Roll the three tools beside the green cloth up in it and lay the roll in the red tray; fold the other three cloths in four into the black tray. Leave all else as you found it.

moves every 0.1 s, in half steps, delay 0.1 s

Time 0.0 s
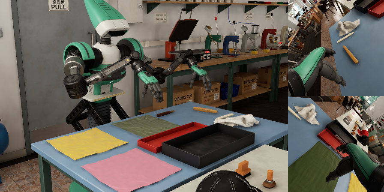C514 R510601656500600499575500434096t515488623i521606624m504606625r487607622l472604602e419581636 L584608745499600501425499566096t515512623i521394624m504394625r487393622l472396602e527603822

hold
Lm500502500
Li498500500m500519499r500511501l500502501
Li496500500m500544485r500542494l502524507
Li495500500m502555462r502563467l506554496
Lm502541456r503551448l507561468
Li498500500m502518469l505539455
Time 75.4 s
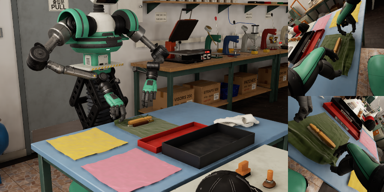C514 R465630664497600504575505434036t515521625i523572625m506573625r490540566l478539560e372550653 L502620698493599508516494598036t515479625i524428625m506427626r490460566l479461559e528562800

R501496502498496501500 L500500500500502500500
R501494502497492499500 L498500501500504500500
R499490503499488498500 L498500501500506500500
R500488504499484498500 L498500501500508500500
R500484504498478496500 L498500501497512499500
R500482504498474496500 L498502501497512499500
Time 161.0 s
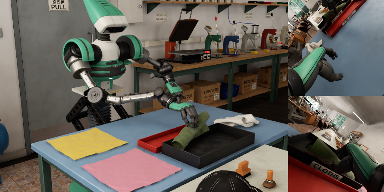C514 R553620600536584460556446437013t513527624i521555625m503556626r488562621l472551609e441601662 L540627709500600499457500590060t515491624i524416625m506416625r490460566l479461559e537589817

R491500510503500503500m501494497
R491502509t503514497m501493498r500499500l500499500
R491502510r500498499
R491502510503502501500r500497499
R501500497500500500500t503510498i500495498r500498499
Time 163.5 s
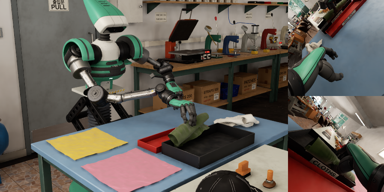C514 R552618602524585453561449439013t515526625i522554626m504555627r488561621l472549609e443599661 L540627709500600499457501590060t515491624i524416625m506416625r490460566l479461559e537589816

hold
R501496502497502503500
hold
R501496502499502503500
R500498500499502503500
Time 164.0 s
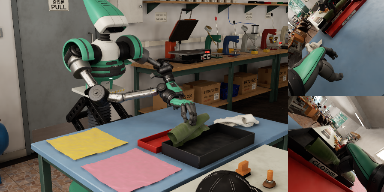C514 R552617602522585451561449439013t515526625i522554626m504555627r488561621l472549609e444598661 L540627709500600499457501590060t515491624i524416625m506416625r490460566l479461559e537589816

R500498500499502503500
R498500501499502503500
R497498503499502503500
R496498506499504503500
R495498509501504502500
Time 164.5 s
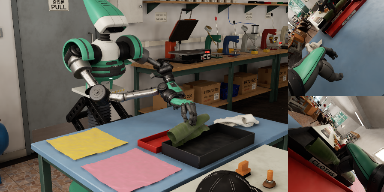C514 R552617602519585450561450439013t515526625i522554626m504555627r488561621l472549609e445598662 L540627709500600499457500590060t515491624i524416625m506416625r490460566l479461559e537589816

R493500510501506502500
R492500508501506502500
R493500510501506502500
R495498509501506502500
R496498506
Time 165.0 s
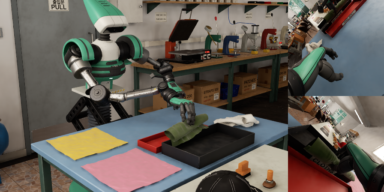C514 R550618605515585450559452435013t515526625i522554626m504555627r488561621l472549609e445599663 L540627709500600499457500590060t515491624i524416625m506416625r490460566l479461559e537589816

hold
hold
hold
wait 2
R497500503500502500500
R495500504500504500500
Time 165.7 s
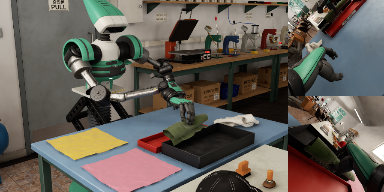C514 R550618605514585450558452434013t515526625i522554626m504555627r488561621l472549609e445599663 L540627709500600499457501590060t515491624i524416625m506416625r490460566l479461559e537589816

R494502507501504502500m501493497
R494500507501504502500
R494502507501504502500
R496502506503504501500
R496502506503504501500
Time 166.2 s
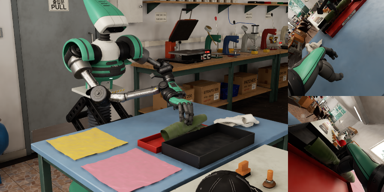C514 R548619607511586450556453432013t515526625i522554626m504554627r488561621l472549609e446600664 L540627709500600499457501590060t515491624i524416625m506416625r490460566l479461559e537589816

R496502506501504502500
R496502506501504502500
R496502506502504504500
R495502504
R495504504501502502500
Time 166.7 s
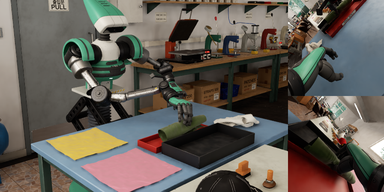C514 R547619608508587451555455429013t515526625i522554626m504554627r488561621l472549609e446600665 L540627709500600499457501590060t515491624i524416625m506416625r490460566l479461559e537589816

R495504504503502501500
R496504506503502503500
R495504504503502503500
R495506504503502503500
R497506503503502503500
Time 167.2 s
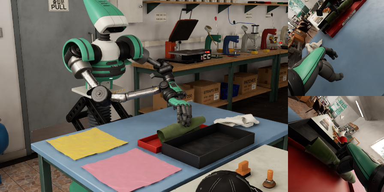C514 R546621609506588454554458427012t515526625i522554626m504554627r488561621l472549609e446600666 L540627709500600499457501590060t515491624i524416625m506416625r490460566l479461559e537589816

R497506503503502503500
R497504503503502503500
R497506503505502502500
R497506503
R497506503503502501500
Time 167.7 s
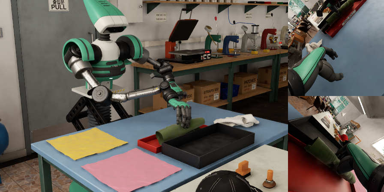C514 R545623610503590457554462425012t515526625i522554626m504554627r488561621l472549609e447600666 L540627709500600499457501590060t515491624i524416625m506416625r490460566l479461559e537589816

R497506503503502503500
R499506503
R499506503503500503500
R499508503503500503500
R498508501505502502500
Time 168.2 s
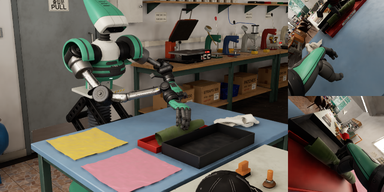C514 R545625611501591459554465423012t515526625i522554626m504554627r488561621l472549609e448600667 L540627709500600499457501590060t515491624i524416625m506416625r490460566l479461559e537589816

R498508501
R498508501503500503500
R499508503503500503500
R499508503
R498508501503502501500
